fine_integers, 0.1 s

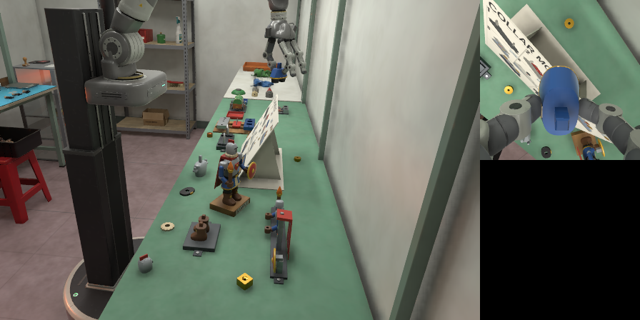R 600 200 1207, 9 0 -100, 76 -64 6, 32, tips 0 -29 175, 30 96 176, 0 27 177, -30 95 176. Camera 639 -1185 1425, -12 91 -41, 99 14 3
60033,20009,120748,28140,13122,1250,3183,0,-2862,17499,3034,9596,17574,0,2650,17734,-3034,9488,17646

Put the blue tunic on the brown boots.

58319,14311,120785,27665,14163,1170,1707,0,765,15743,3034,9563,17589,0,-2747,14534,-3034,9478,17654
